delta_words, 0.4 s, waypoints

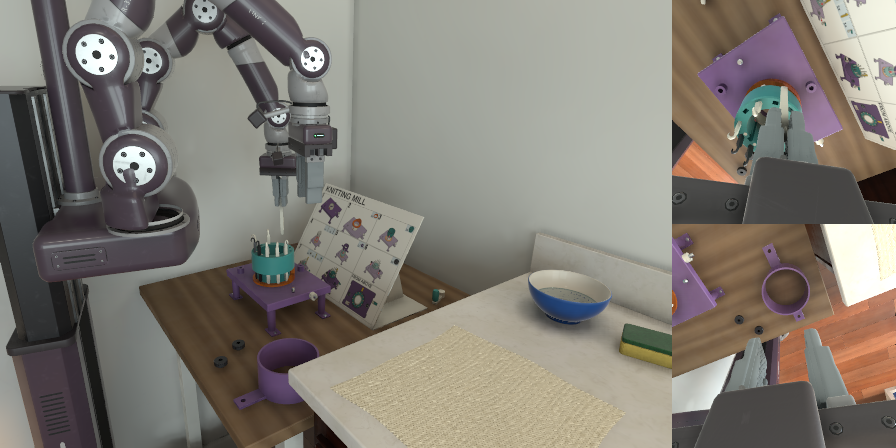R -45 206 782, -1 100 0, 37 0 -93, 36. L -141 326 1155, 1 100 2, 99 -1 -10, 7. Base. Camera 599, 0 32 95, 100 -1 0

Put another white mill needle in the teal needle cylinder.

R right 0 tipaway 0 L left 7 down 7 near 30 tipnear 1 cw 4 close 7 B500500500
